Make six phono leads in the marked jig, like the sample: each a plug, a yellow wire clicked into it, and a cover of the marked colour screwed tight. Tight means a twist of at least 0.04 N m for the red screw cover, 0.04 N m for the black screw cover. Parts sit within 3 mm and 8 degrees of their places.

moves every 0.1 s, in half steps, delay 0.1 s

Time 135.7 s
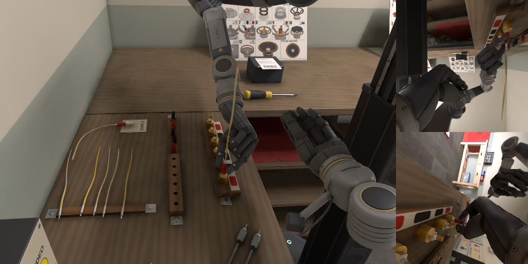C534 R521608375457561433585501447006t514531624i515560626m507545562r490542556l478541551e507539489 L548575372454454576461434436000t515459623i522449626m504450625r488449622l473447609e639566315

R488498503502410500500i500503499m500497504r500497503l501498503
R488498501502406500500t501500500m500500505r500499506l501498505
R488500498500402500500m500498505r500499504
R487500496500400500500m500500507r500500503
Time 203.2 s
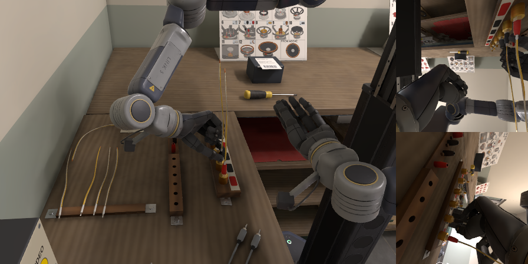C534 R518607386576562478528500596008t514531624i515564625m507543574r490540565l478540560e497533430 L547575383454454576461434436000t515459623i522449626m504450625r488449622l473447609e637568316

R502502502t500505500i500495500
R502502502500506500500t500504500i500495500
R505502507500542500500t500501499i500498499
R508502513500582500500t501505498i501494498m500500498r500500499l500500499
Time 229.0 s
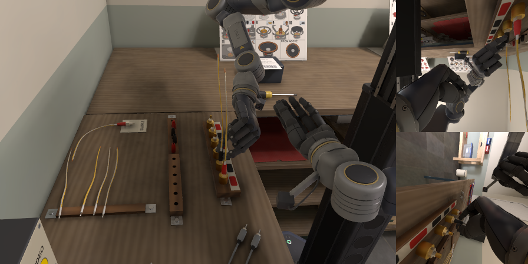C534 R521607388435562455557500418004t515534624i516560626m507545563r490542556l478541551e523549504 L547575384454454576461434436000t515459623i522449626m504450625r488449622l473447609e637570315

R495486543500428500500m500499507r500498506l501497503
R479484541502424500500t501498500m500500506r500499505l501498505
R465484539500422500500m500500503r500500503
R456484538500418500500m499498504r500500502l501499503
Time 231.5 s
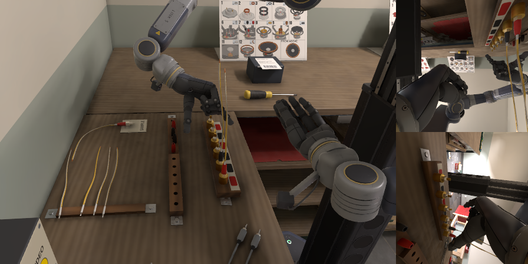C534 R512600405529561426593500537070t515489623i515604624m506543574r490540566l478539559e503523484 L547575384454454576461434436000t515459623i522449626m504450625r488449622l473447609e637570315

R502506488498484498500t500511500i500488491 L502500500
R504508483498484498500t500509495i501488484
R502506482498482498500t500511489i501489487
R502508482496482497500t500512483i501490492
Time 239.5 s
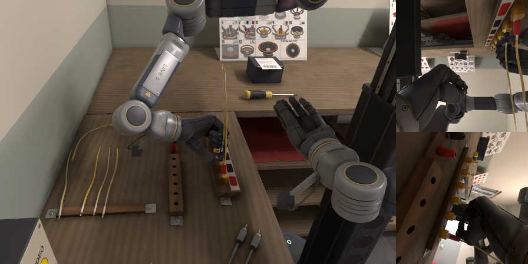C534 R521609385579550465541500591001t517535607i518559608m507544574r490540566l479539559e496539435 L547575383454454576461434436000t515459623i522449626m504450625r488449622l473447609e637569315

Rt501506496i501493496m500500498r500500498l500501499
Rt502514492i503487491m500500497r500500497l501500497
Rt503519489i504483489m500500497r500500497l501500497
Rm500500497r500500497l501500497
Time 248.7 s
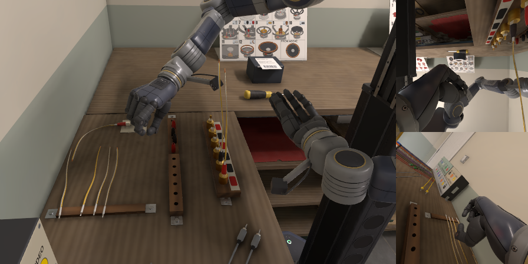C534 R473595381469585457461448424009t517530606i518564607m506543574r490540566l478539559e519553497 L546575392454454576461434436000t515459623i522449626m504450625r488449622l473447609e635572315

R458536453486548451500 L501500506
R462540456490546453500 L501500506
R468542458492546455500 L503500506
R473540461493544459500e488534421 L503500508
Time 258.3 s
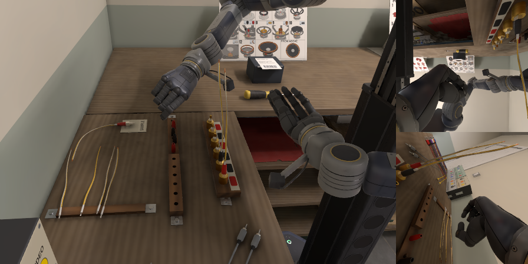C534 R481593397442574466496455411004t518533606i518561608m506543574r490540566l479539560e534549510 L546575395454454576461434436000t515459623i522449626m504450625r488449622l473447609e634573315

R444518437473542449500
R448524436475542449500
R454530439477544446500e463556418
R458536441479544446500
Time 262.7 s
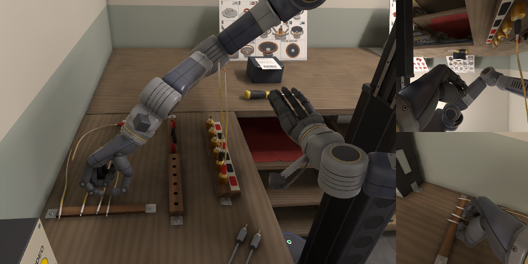C534 R458617358503590458400500494004t518533606i518561608m506543574r490540566l479539560e513574456 L546575395454454576461434436000t515459623i522449626m504450625r488449622l473447609e634573315

hold
hold
hold
R504504498500496500500t500503500i500497500
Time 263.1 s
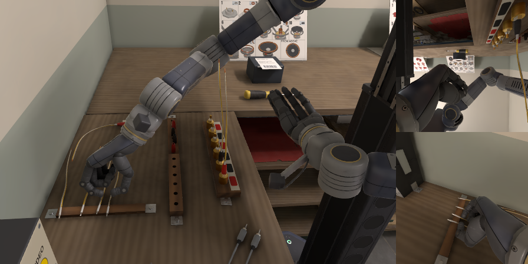C534 R458618358503590458400500494004t518533606i518561608m506543574r490540566l479539560e513574455 L546575395454454576461434436000t515459623i522449626m504450625r488449622l473447609e634573315

R505510493500492500500t500502499i500498499l500500499
R503514490t501504498i501496498m500500497r500500497l500500497
R503516490t500499500i500499500m500501500r499500500l500499500
R503514490500500500500t500501500i500498500m500500499r500500499l500499500
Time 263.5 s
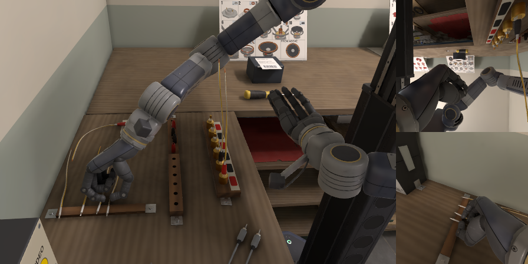C534 R458620356504591458401500490000t518536605i519558607m506543573r490540565l479539558e512574455 L546575395454454576461434436000t515459623i522449626m504450625r488449622l473447609e634573315

R503512492t500502499i500497499m500500497r500500497l500501498
R503510494t500499501i500499500m500500501r500500501l500500501
R501506496t500501500i500498500m500500501r500500501l500500501
Rt499500502i499502502m500500502r500500502
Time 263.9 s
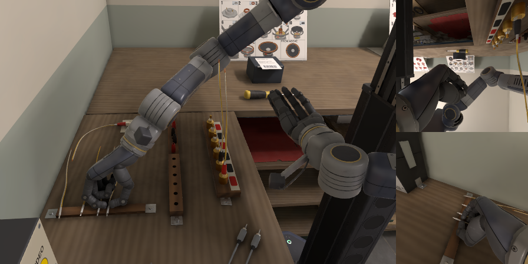C534 R459622354504591458400500490000t518536605i519555606m507543572r490540565l479539558e513574452 L546575395454454576461434436000t515459623i522449626m504450625r488449622l473447609e634573315

Ri499503502m500500502r500500501l500500501
Rt500500501i499504503
hold
Ri499504503
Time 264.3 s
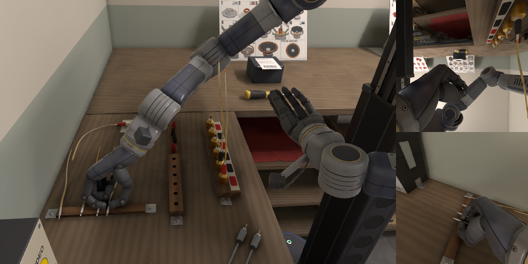C534 R458622354504591458400500490000t517536607i519556607m507543574r490540566l478539560e513574452 L546575395454454576461434436000t515459623i522449626m504450625r488449622l473447609e634573315

hold
hold
hold
hold
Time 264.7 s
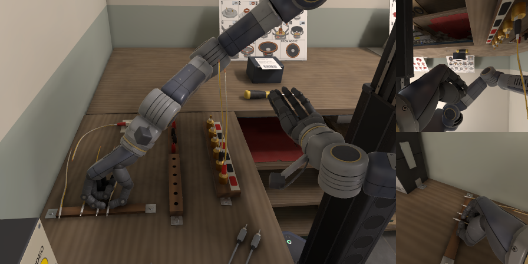C534 R458622354504590458400499490000t518536607i518557608m507543575r490540566l478539560e513574452 L546575395454454576461434436000t515459623i522449626m504450625r488449622l473447609e634573315

hold
hold
R504506500
hold
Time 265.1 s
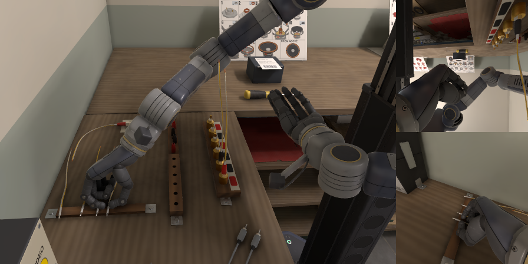C534 R458622354504590458400499490000t518536607i518558608m507543575r490540566l478539560e513574452 L546575395454454576461434436000t515459623i522449626m504450625r488449622l473447609e634573315

hold
hold
Rt500502500i500501502
Rt500505500i501496501
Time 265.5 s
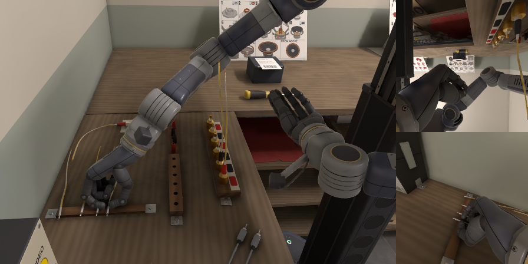C534 R458622354504590458400499490000t518536607i518558608m507543575r490540566l478539560e513574452 L546575395454454576461434436000t515459623i522449626m504450625r488449622l473447609e634573315

Ri501495500
Rt500504500i500495500
Rt500500499i500499500m500500499
Rt500503497i500498498m500500498r500500498l501501498
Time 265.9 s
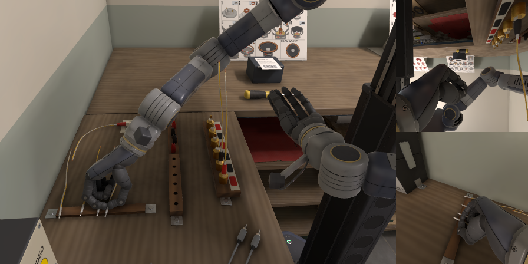C534 R458622354504590458400499490000t517539608i519554608m507543575r490540566l478539560e513574452 L546575395454454576461434436000t515459623i522449626m504450625r488449622l473447609e634573315

Rt501505496i501497497m500500497r500500497
Rm500500497r500500497l501500497
Ri500497499m500500497r500500497l501500497
R504498500m500500497r500500497
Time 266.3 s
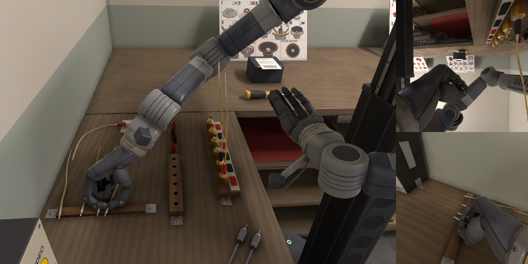C534 R458623354504591458400500490000t518539607i520553606m507543571r490540563l479539557e513574452 L546575395454454576461434436000t515459623i522449626m504450625r488449622l473447609e634573315

R504490501m500500497r500500497l500500498
R502480502m500500497r500500497l500500498
R502474502t500503498i500498500m500500497l500500498
R502480502i500499500m500501498r500501499l500501499
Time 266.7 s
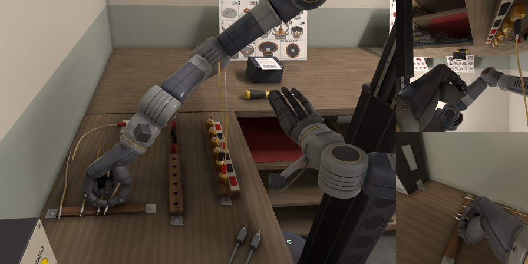C534 R459620354504591458400500490000t518539607i519554607m507543567r490540559l479540554e512574452 L546575395454454576461434436000t515459623i522449626m504450625r488449622l473447609e634573315

Rm500501500r499502500
Rl500500501
Rm500500501r500501501
hold
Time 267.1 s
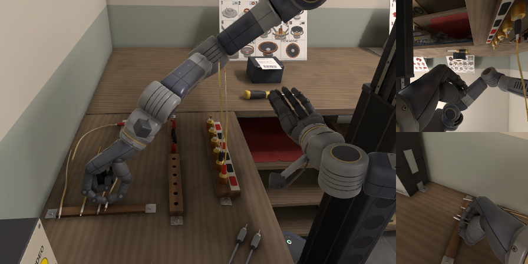C534 R459618354504591458401500490000t518540606i519554608m507544567r490541559l478540554e512573452 L546575395454454576461434436000t515459623i522449626m504450625r488449622l473447609e634573315

hold
R504482500499492506500e493492509
R508466497500482514500e492488519
R510456503503468528500e494486531
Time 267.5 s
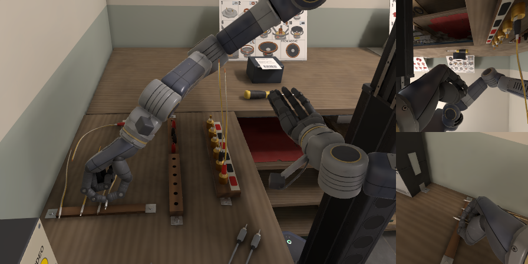C534 R459616354503591458401497486000t518540606i519554608m507544567r490542560l479540554e511573453 L546575395454454576461434436000t515459623i522449626m504450625r488449622l473447609e634573315

R513450508507456539500e494482545
R519448520512450547500
R522448533514448549500
R528450545517448552500
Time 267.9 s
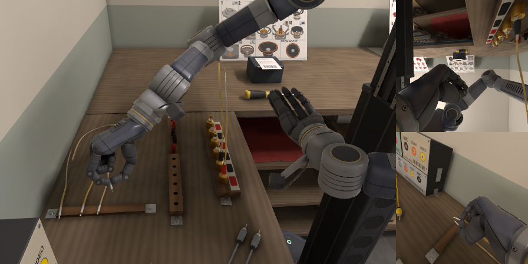C534 R462605357488592463417470453000t518540606i519554608m507544567r490542560l479540554e510569463 L546575395454454576461434436000t515459623i522449626m504450625r488449622l473447609e634573315

R533456552519448554500i501497498m500500501e501450585
R538462558521450556500i501496498e503438586
R540466563523450558500t500503499m500500499r500500499l500501499
R546468565526450559500t500504498m500500498r500501498
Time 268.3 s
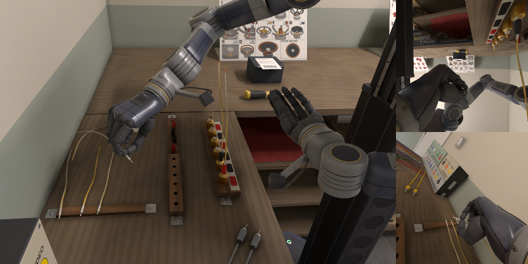C534 R468596369463587467459453422000t518540606i519554608m507544568r490542560l479540554e511559481 L546575395454454576461434436000t515459623i522449626m504450625r488449622l473447609e634573315

R553472566526452559500i500495497m500500497l500501498
R559476565523454556500m500500497r499501498
R562482563523456554500m500501498r499501498l500501498
R568488556521458552500
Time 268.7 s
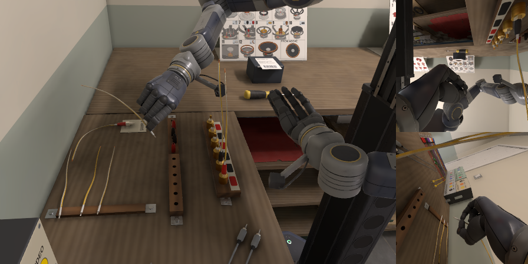C534 R479589383439571464510461408000t517539606i519554608m507544564r490543557l478541552e518546499 L546575395454454576461434436000t515459623i522449626m504450625r488449622l473447609e634573315

R571492552518458548500
R572498547515460542500
R574506541513464539500
R572514531508466533500
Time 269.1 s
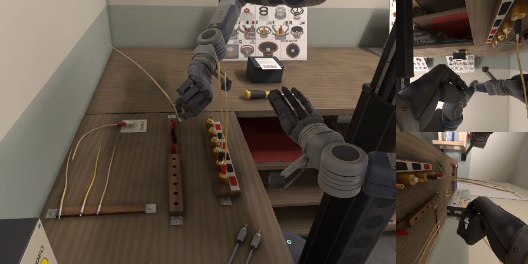C534 R494587394430552451548483414000t517539606i519554608m507545564r490543556l478542551e531540512 L546575395454454576461434436000t515459623i522449626m504450625r488449622l473447609e634573315

R569522522506468530500
R560532513501472526500
R553538503499474522500
R544542498496478519500
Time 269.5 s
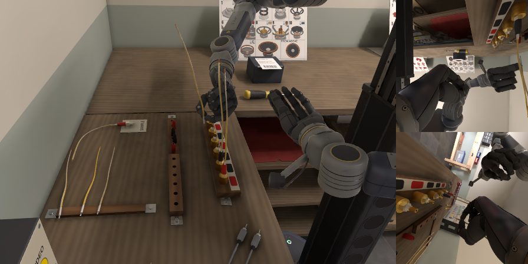C534 R509592398433538436568498427000t517539606i519554608m507545564r490543556l478542551e546545517 L546575395454454576461434436000t515459623i522449626m504450625r488449622l473447609e634573315

R535540494494480515500
R529534490497486506500
R523528491502492498500t500504498i501496498m500500499
R512516497t500502499i501497499m500500501r500499501l501499501
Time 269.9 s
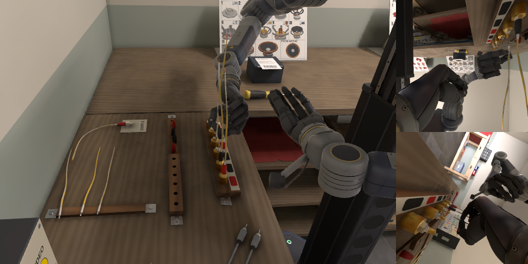C534 R516600396439530427577503436000t517539606i519554608m507545563r490543556l478542551e554554516 L546575395454454576461434436000t515459623i522449626m504450625r488449622l473447609e634573315

R504504500m500499502r500499502l501499502
R502500500500500498500i500498498m500499503r500499503l501499502
Rm500499503l501499502
hold
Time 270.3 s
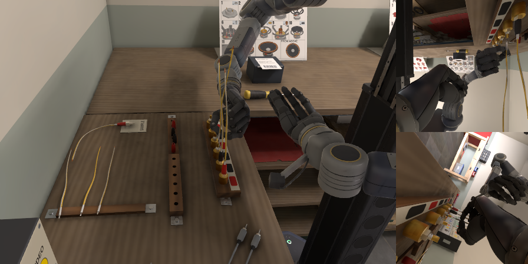C534 R517602396440531427578502437000t517539607i519554608m507544566r490542559l478541553e553554516 L546575395454454576461434436000t515459623i522449626m504450625r488449622l473447609e634573315

hold
hold
hold
hold
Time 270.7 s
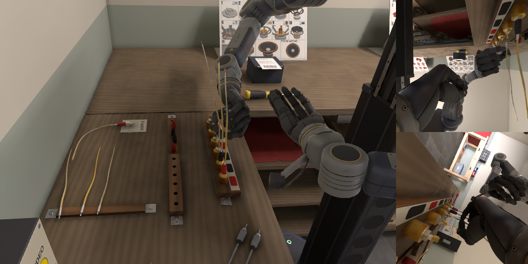C534 R517602396440531427578501437000t517539607i519554607m507544567r490542560l479540554e553554516 L546575395454454576461434436000t515459623i522449626m504450625r488449622l473447609e634573315

hold
hold
hold
hold
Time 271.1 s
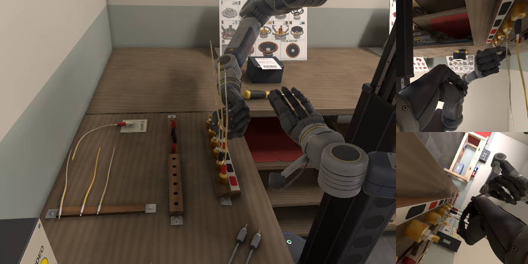C534 R517602396440531427578501437000t517539607i519554607m507544567r490542560l479540554e553554516 L546575395454454576461434436000t515459623i522449626m504450625r488449622l473447609e634573315

hold
hold
hold
hold
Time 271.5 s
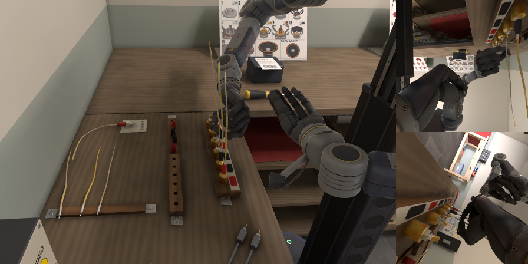C534 R517602396440532427578501437000t517539607i519554607m507544567r490542560l479540554e553554516 L546575395454454576461434436000t515459623i522449626m504450625r488449622l473447609e634573315

hold
hold
R500500498501500506500
R500502496503500510500
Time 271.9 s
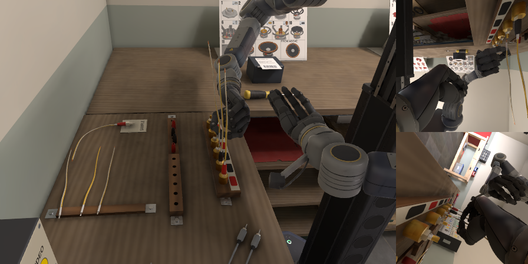C534 R517602396440531427578502437000t517539607i519554607m507544567r490542560l479540554e553554516 L546575395454454576461434436000t515459623i522449626m504450625r488449622l473447609e634573315

R502506498
R502506500
R500506500
R502506500
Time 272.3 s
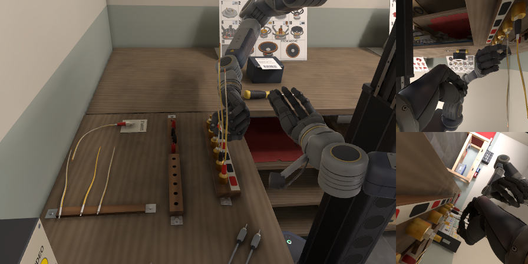C534 R517603396438530427577506437000t517539607i519554607m507544567r490542560l479540554e553555515 L546575395454454576461434436000t515459623i522449626m504450625r488449622l473447609e634573315

R502504500
hold
R500502500
hold
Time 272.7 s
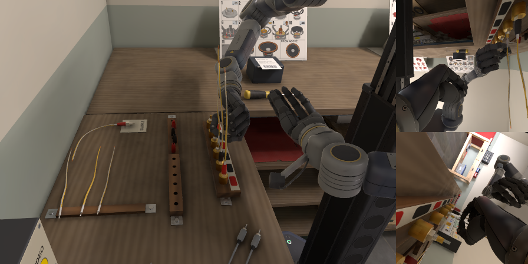C534 R517604396438530427577505437000t517539607i519554607m507544567r490542560l479540554e554556515 L546575395454454576461434436000t515459623i522449626m504450625r488449622l473447609e634573315

R502500500
hold
hold
hold
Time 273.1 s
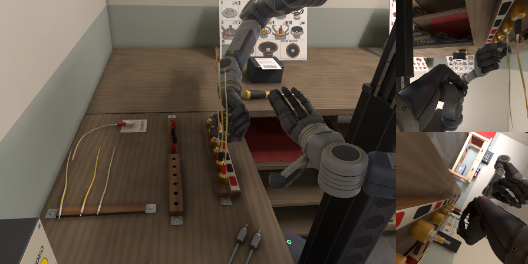C534 R517604396438530427577506437000t517539607i519554607m507544567r490542560l479540554e554556515 L546575395454454576461434436000t515459623i522449626m504450625r488449622l473447609e634573315

hold
hold
hold
Rt500504498m500500501r500499501l500500501
R502502500t500507496i501495498
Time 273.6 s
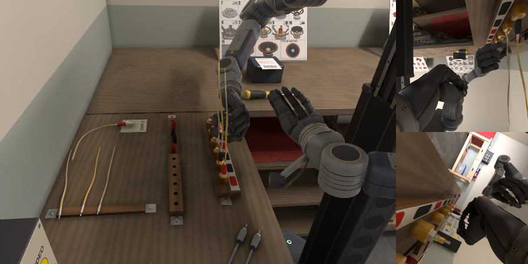C534 R517604396438530427577506437000t517539607i519554607m507544567r490542560l479540554e554556515 L546575395454454576461434436000t515459623i522449626m504450625r488449622l473447609e634573315

R502504500t501511494i502491496m500501499r500500499l500501499
R502506500t501511493i502491495m500500497r500501497l500501498
R500506500i501490494
R498508500t501512492i498489493m500500497r500501498l500501498
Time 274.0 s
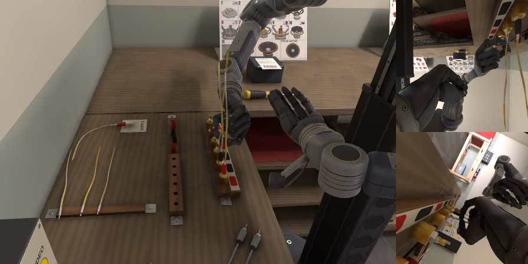C534 R517605396439530427578505437000t517540606i523554608m507544566r490542558l478541553e554557515 L546575395454454576461434436000t515459623i522449626m504450625r488449622l473447609e634573315

Rt503514491i500487492r500501498
R500504500t504512493i501489493m500501498l500501498
Rt504514491i501487491
Rt505516489i502485489
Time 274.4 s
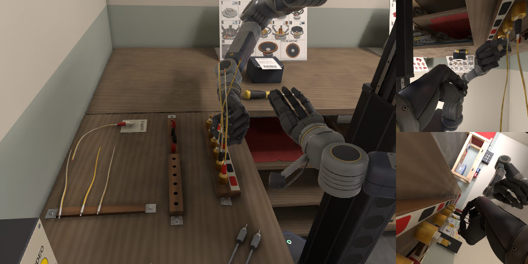C534 R517605396439530427577505437000t515541606i520554608m507545563r490543556l478542551e554557514 L546575395454454576461434436000t515459623i522449626m504450625r488449622l473447609e634573315

Rt505518488i502483487
Rt506520486i503481485
Rt506521484i504479483
hold
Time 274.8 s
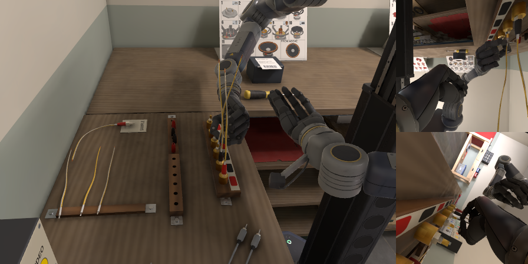C534 R517605396439530427577505437000t515541606i519554609m507545563r490543556l478542551e554557514 L546575395454454576461434436000t515459623i522449626m504450625r488449622l473447609e634573315

Rt507521485
hold
R500500500
R500498500
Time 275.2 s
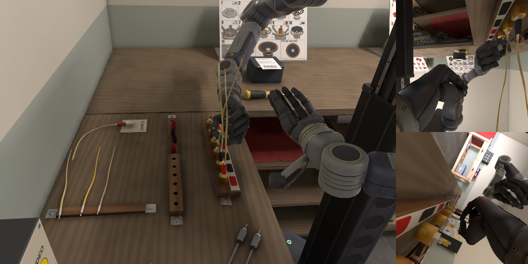C534 R517605396439530427577505437000t515541606i519554609m507545563r490543556l478542551e554557514 L546575395454454576461434436000t515459623i522449626m504450625r488449622l473447609e634573315

R500496500
R502494500
Rt504518488i504483487r500501499
Rt503514491i503486490m500501499r500501498l500500499
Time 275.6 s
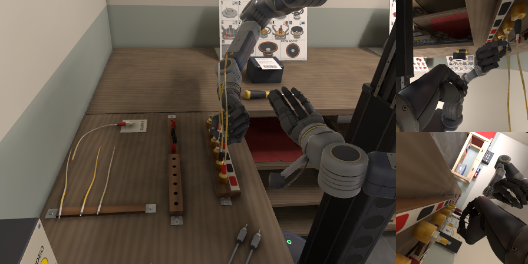C534 R517605396438530427577506437000t518541606i519553608m507545563r490543556l478542551e554557515 L546575395454454576461434436000t515459623i522449626m504450625r488449622l473447609e634573315

Rt502510494i502490493
Rl501500500
Rr500500501
hold
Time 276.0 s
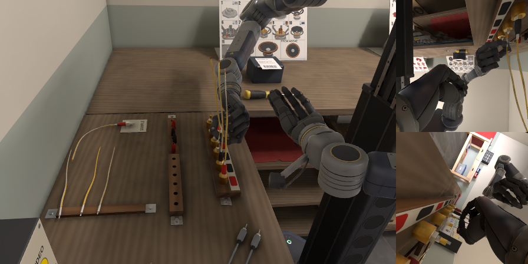C534 R517605396438530427577505437000t518540607i520553609m507546562r490544554l478542550e554557515 L546575395454454576461434436000t515459623i522449626m504450625r488449622l473447609e634573315

hold
hold
hold
hold
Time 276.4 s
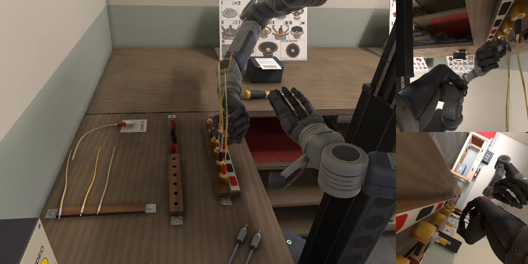C534 R517605396438530427577505437000t518540607i520553609m507546562r490543556l478542550e554557515 L546575395454454576461434436000t515459623i522449626m504450625r488449622l473447609e634573315

hold
hold
hold
R502498500
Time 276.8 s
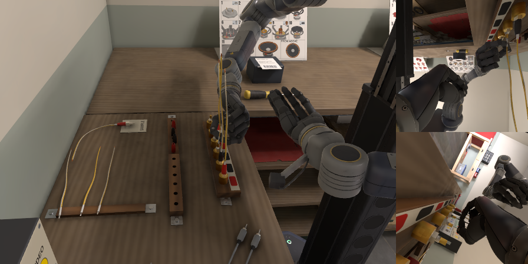C534 R517605396438530427577505437000t518540607i520553609m507546562r490543556l478542550e554557515 L546575395454454576461434436000t515459623i522449626m504450625r488449622l473447609e634573315

R502496500
R502498502
R502504502
R502510500
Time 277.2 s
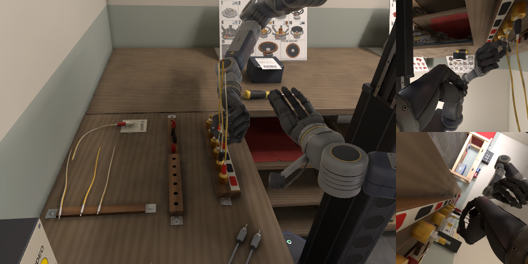C534 R517604396438530427577505437000t518540607i520553609m507546562r490543556l478542550e554556515 L546575395454454576461434436000t515459623i522449626m504450625r488449622l473447609e634573315

R500510500t502511493i502488491m500499501
R500508502
Rt503513492i503487490
Rt504516490i504485488
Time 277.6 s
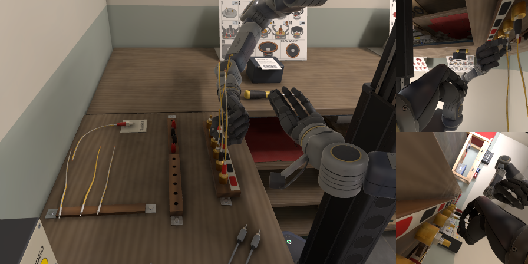C534 R517606396438530427577505437000t517540607i519553608m507545562r490543556l478542550e554558514 L546575395454454576461434436000t515459623i522449626m504450625r488449622l473447609e634573315

Rt504518488i504483486
Rt504520487i505481485
Rt504522485i505480483
hold
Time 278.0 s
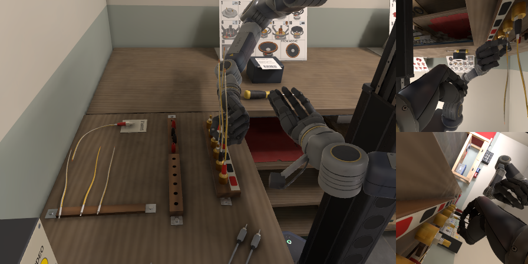C534 R517606396438530427577505437000t517540607i519553608m507545563r490544556l478542550e554558514 L546575395454454576461434436000t515459623i522449626m504450625r488449622l473447609e634573315

hold
hold
hold
hold
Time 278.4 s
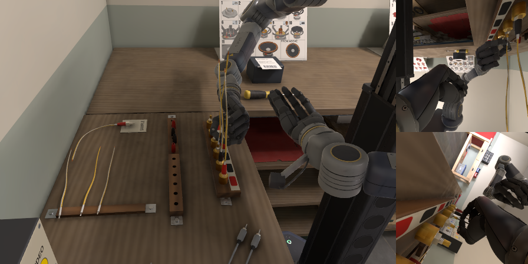C534 R517606396439530427577505437000t517541607i519554609m507545563r490544556l478542550e554557514 L546575395454454576461434436000t515459623i522449626m504450625r488449622l473447609e634573315

hold
hold
hold
R500500500
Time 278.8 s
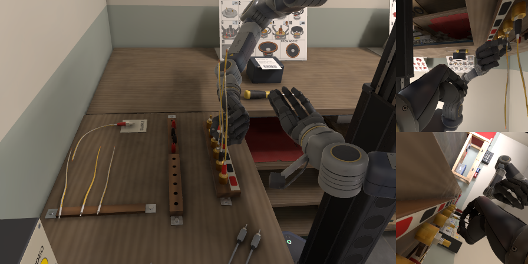C534 R517606396439530427577505437000t517541607i519554609m507545563r490544556l478542550e554557514 L546575395454454576461434436000t515459623i522449626m504450625r488449622l473447609e634573315

R502498500
R502496500
Rt504517488i504482485
R502496500t503513492i503486489m500501499r499500499
